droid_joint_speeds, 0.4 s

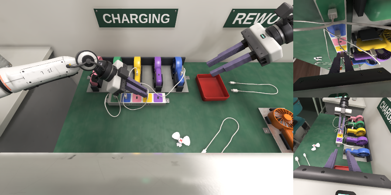R joints 77 66 -76 88 -53 77 107, 479 -244 193, 0 70 -71, 100 0 -1, 38. L joints 65 41 -84 98 -78 47 132, 452 10 70, 0 -71 -71, 100 0 0, 15. Torso joints 376. Base. Head 0 58. Camera 139 0 530, 53 0 -85, 0 -100 0

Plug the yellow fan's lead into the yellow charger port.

[0.00, 0.00, 0.00, 0.00, 0.00, 0.00, 0.00, 0.70, -0.02, -0.01, 0.00, -0.02, 0.00, -0.01, -0.02, 1.00, 0.000, 0.000, 0.000, 0.000, 0.00, 0.00]
